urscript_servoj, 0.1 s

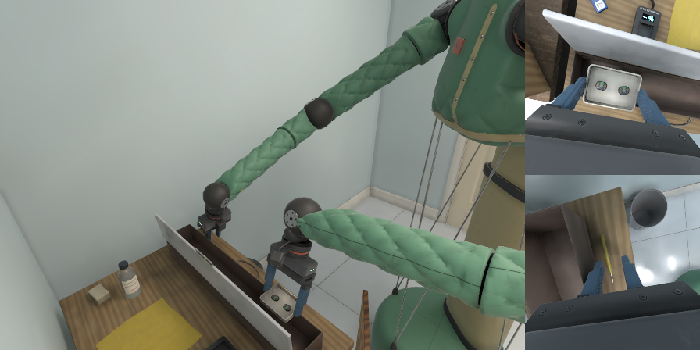R joints 57 0 -80 44 -140 74 -84, 940 67 802, 23 -23 -95, -70 -71 0, 32. L joints 28 57 -52 108 -145 82 91, 687 429 901, 25 25 -93, 71 -70 0, 89. Torso joints 905. Camera 675 934 1487, 7 -89 -45, -100 -5 -6
servoj([1.0012, -0.0018, -1.3959, 0.7672, -2.4427, 1.2907, -1.4637]) # right
rq_move(180) # right
servoj([0.4955, 0.9995, -0.9104, 1.8913, -2.5283, 1.4348, 1.5818]) # left
rq_move(49) # left
set_torso([0.905])

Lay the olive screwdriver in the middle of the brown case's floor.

servoj([1.0134, -0.0113, -1.3916, 0.7227, -2.4314, 1.2728, -1.4908]) # right
rq_move(62) # left
